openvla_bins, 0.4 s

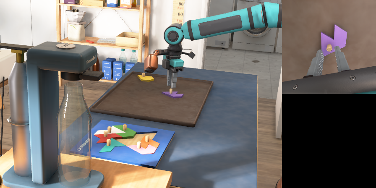R 135 -44 1868, -4 94 33, 41 32 -85, 27. Camera 633, 4 -94 -33

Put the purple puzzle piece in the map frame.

128 136 131 128 128 128 62
